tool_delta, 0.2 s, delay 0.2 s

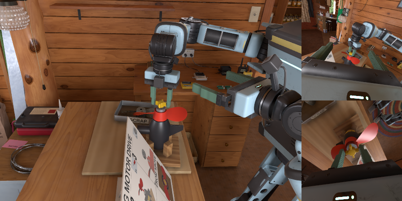R 48 416 720, 1 100 0, 94 -1 -33, 46. L 160 230 501, -59 7 81, 81 -2 59, 110. Camera 658, 1 49 87, 100 -3 0

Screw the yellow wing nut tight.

R500500499501501396500 L500500500
